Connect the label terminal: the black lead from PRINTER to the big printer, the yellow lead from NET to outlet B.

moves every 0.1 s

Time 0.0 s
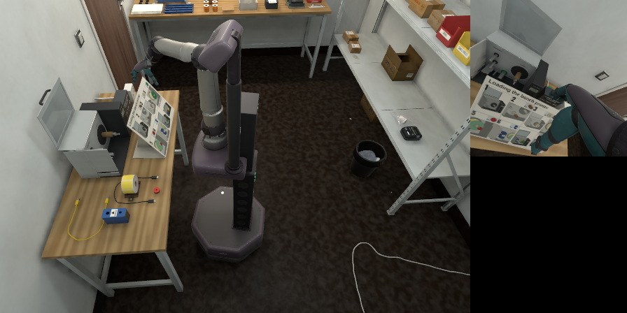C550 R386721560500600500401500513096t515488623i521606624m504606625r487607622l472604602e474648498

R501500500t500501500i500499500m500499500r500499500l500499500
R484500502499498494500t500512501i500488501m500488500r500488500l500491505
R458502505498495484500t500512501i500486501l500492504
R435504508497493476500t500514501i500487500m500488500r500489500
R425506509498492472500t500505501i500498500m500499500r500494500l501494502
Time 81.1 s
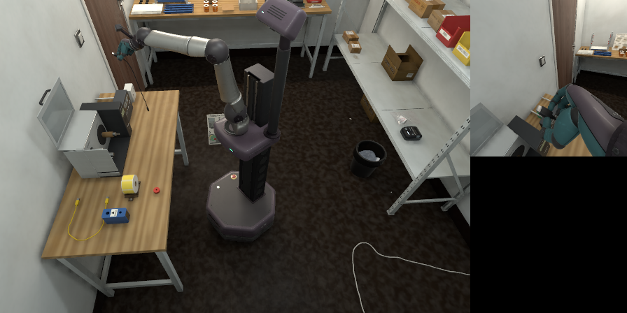C550 R358690567434572479470500595007t518529606i518558607m507544568r490541560l478541554e484652517

hold
hold
hold
hold
hold
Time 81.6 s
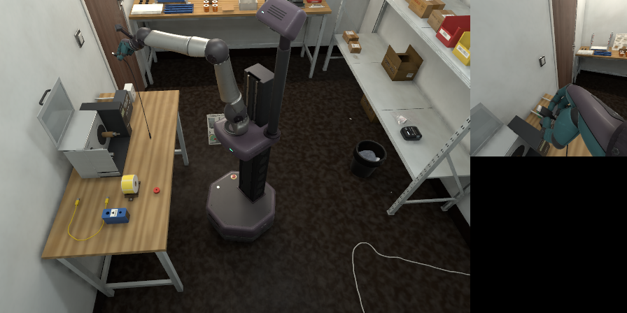C550 R358690567434572479470500595007t518529606i518558607m507544568r490541560l478541554e484652517

hold
hold
hold
hold
hold
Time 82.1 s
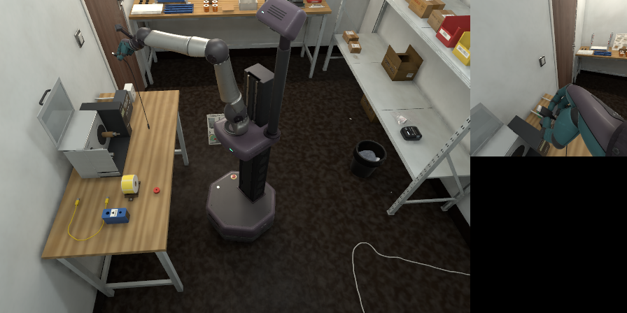C550 R358690567434572479470500595007t518529606i518558607m507544568r490541560l478541554e484652517

hold
hold
hold
hold
hold
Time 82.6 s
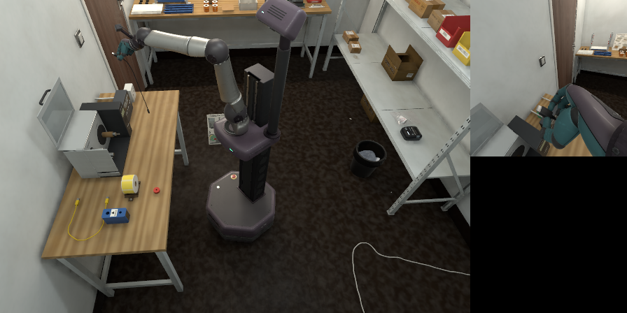C550 R358690567434572479470500595007t518529606i518558607m507544568r490541560l478541554e484652517

hold
hold
hold
hold
hold
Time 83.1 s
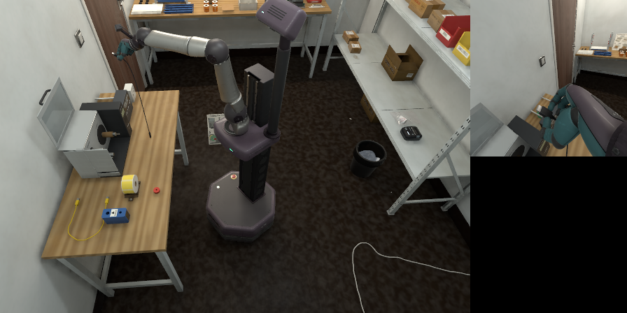C550 R358690567434572479470500595007t518529606i518558607m507544568r490541560l478541554e484652517

hold
hold
hold
hold
Rt501501500i500498500r500500501l501500501
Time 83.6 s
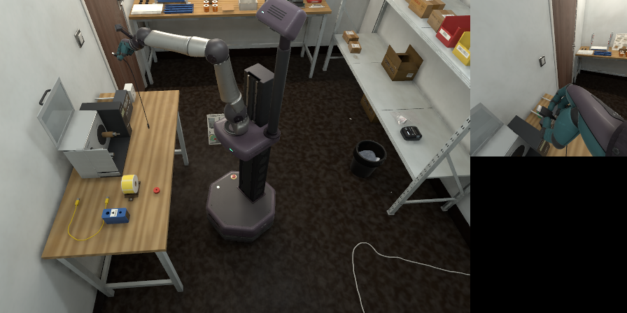C550 R358690567434572479470500595007t518529606i518558607m507544568r490541560l478541554e484652517

hold
hold
hold
hold
hold
